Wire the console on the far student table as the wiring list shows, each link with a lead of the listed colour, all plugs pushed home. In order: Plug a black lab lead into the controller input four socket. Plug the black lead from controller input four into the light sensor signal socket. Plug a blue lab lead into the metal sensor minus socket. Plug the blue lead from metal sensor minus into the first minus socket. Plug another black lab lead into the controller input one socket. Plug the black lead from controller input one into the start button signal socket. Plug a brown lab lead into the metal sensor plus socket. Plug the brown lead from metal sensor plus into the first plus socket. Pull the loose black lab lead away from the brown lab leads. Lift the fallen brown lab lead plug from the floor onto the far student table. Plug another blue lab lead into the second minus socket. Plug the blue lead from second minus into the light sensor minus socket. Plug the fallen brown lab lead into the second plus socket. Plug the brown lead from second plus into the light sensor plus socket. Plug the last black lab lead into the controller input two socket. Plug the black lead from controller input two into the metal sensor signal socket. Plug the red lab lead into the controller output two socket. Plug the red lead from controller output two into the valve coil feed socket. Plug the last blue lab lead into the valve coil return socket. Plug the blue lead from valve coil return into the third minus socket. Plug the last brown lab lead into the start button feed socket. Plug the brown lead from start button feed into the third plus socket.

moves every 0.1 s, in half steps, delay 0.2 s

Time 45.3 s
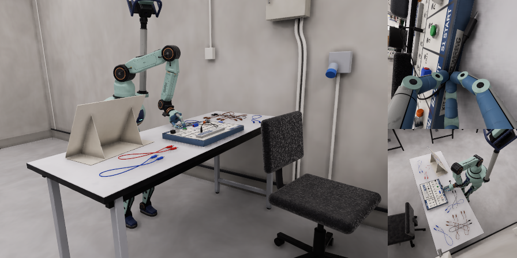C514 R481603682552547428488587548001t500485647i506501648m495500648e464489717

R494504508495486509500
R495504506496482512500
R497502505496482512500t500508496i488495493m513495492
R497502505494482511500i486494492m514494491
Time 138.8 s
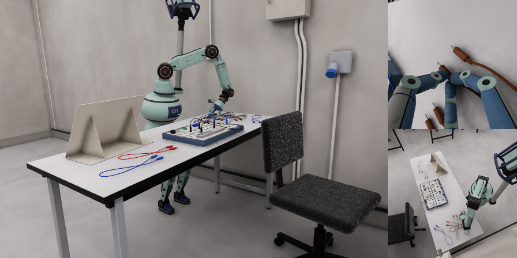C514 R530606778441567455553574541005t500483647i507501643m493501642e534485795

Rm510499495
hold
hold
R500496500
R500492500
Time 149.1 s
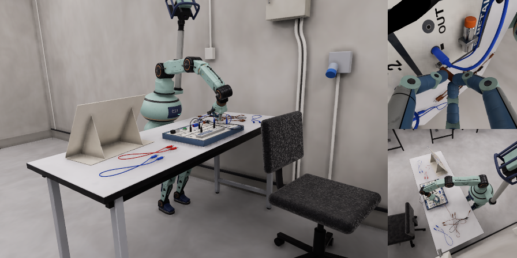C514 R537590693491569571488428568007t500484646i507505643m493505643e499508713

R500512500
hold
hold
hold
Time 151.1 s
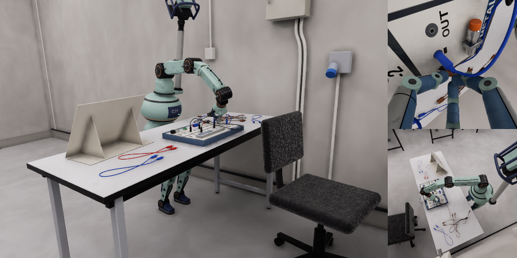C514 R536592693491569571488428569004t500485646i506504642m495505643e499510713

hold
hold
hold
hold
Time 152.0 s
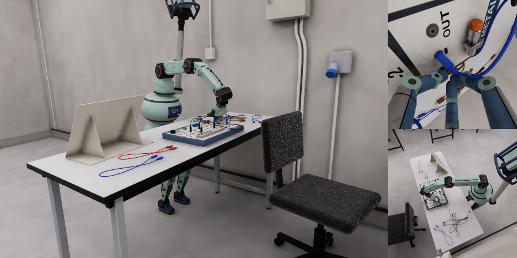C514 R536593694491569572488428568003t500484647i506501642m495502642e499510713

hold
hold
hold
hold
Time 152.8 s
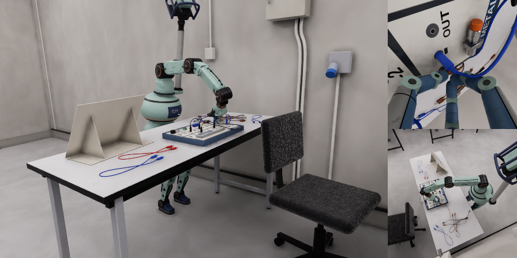C514 R536593694491569572488428568003t500484647i506501642m495502642e499510713

hold
R500498500t500499500i509507505m490507505
R500496500
hold
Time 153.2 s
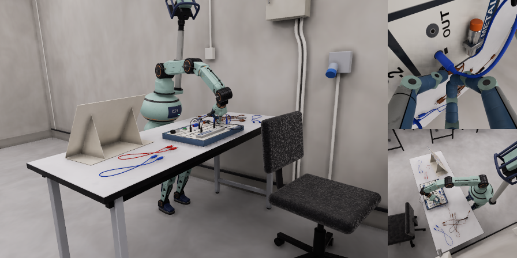C514 R536593694491569572488428568003t500484647i506501642m495502642e499510713

R500498500
R500496500
R500494500
R500488496i500501500
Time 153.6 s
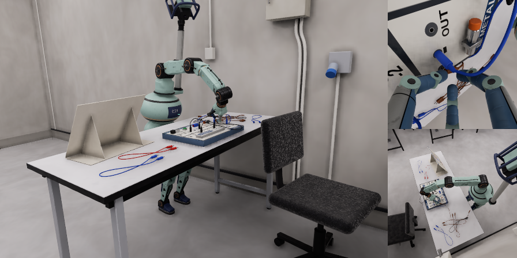C514 R536592694491569572488428568018t500483647i515508646m485509647e499509713

R501480489
R504472479
R505462473499500502500
R503448481494500508500
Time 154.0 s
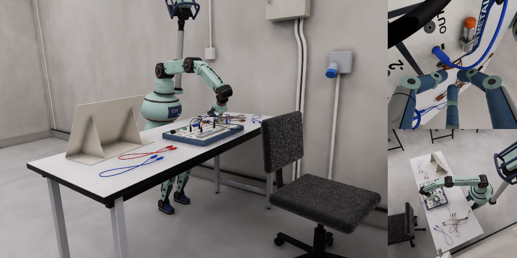C514 R537588692491569572488428568018t500483647i515508647m485509647e499509713

R504436493487500516500
R504446502474500529500
R502468505463500541500
R503476508457498543500
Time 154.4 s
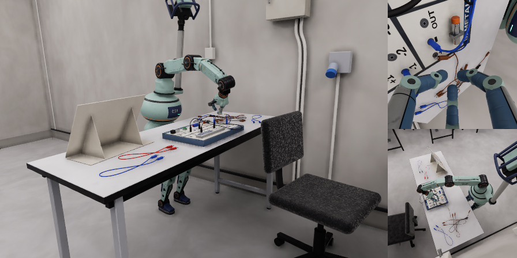C514 R537577688485573566495433574018t500483647i515509647m485509647e499505714

R503478511455498542500
R501480516452496540500
R500482518448492538500
R500484522448488534500
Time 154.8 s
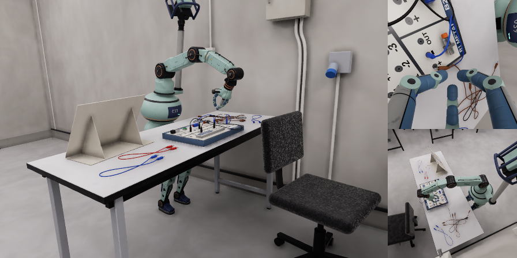C514 R537572690460582541512460591019t500483647i515509647m485509647e506492723

R500488525448486531500
R499490529445482528500
R498492530445478523500
R497496532447474520500
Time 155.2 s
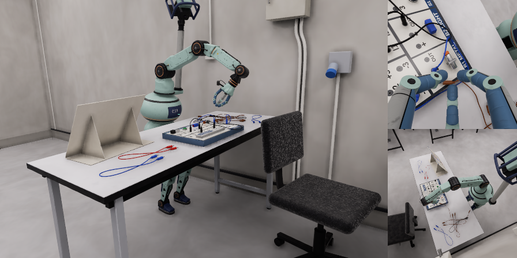C514 R536569693440579511511495599019t500483647i515509647m485509647e513482735

R494498533449468516500
R494500533451462511500
R493500535455458504500
R490502536461454497500
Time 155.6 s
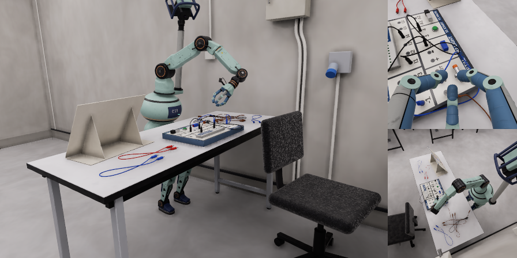C514 R535567699431563463487539591019t500483647i515509647m485509647e518473749

R490502536466452491500
R488504536473448483500
R487506538480446478500
R485510537492450471500
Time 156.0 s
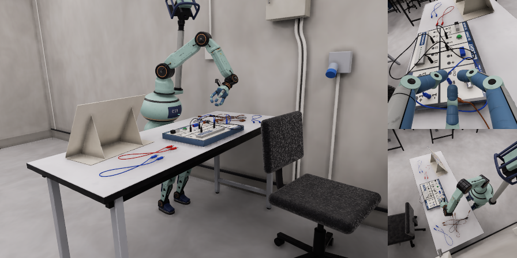C514 R534567706453548426461564567019t500483647i515509647m485509647e518465762

R487516534503454463500
R489526526516464456500
R492534516526472455500
R495538504533484454500
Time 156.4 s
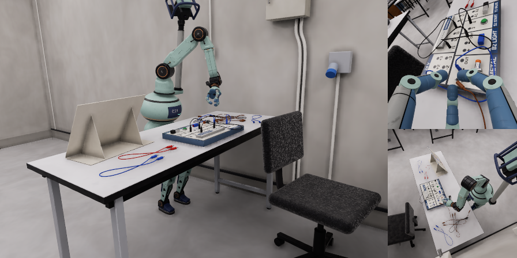C514 R532570713495551414457577548019t500483647i515509647m485509647e513456768

R498540495537494456500
R499548488526500473500
R503552486512500490500
R505536491
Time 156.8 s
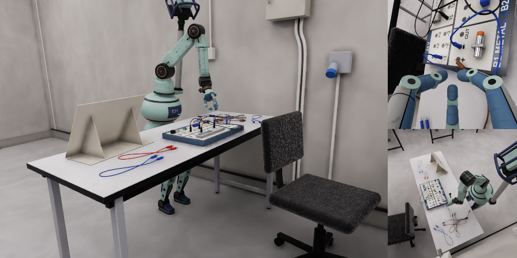C514 R532579714522566428477575562019t500483647i515509647m485509647e506452762

hold
hold
hold
R509526473
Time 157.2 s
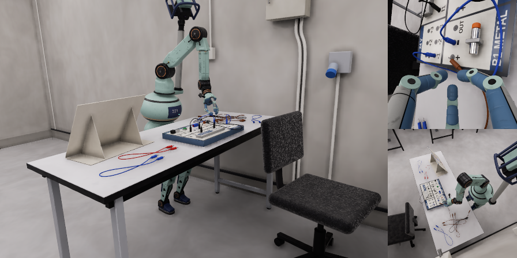C514 R533586712524567430478574564019t500483647i515509647m485509647e510457757

R516550452498500499500
R512552459
R508536481
R503526495
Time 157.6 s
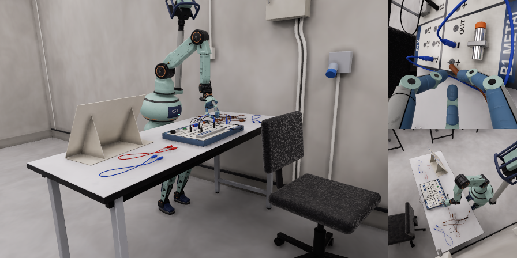C514 R535592706524567429479574563019t500483647i515509647m485509647e512463753

R500520500
hold
hold
Ri501505502
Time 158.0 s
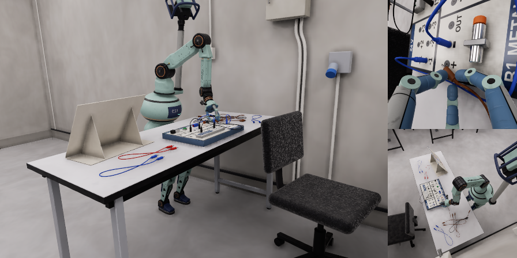C514 R535597705524566429478575563017t500483647i514505645m485509647e515469749

Ri501506502
Ri502507503
Ri502508503
hold
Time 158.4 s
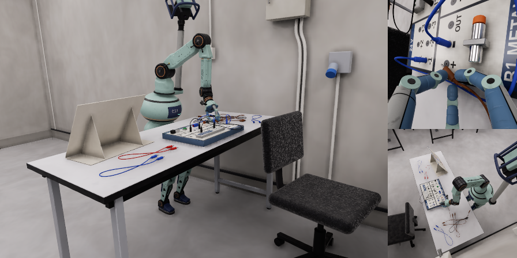C514 R535597705524566429478575563017t500483647i514505645m485509647e515469749

R501504498i499503501m515491493
Ri493499501m517490490
Ri482493489m517490489
Rm516491488
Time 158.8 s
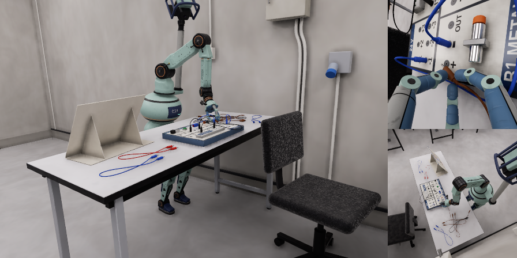C514 R535597705524566429478575563012t500483647i514504646m491505644e515469750

Ri484495489m516493487
Ri487498493m518495487
Ri486500494m517496488
hold
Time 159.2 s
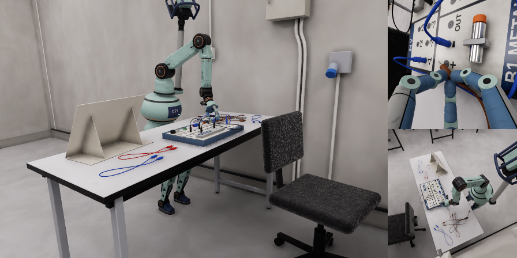C514 R535598704524567429479575563006t500482647i511499643m495499641e515470749

Ri487501494
hold
hold
R500496500
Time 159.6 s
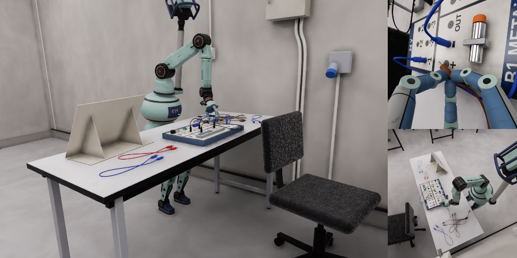C514 R535598705524567429479575563006t500482647i511499643m495499641e515470749

R500490500
R500482500
R500474500499500502500
R501462498493500510500
R503452495484502518500
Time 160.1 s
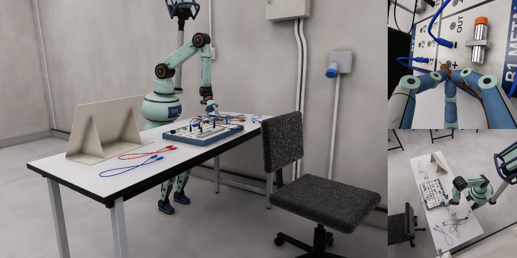C514 R535596704524567429479575563006t500482647i511499643m495499641e514467750

R505456496475506530500
R506466497470510541500
R506470497473518547500
R505472498480526546500
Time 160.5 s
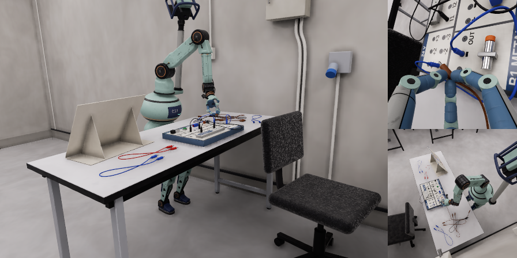C514 R535586704514561422470577555006t500482647i511499643m495499641e513462755

R506470497491534543500
R507470495502540539500
R505470494516546531500
R505472491524548524500
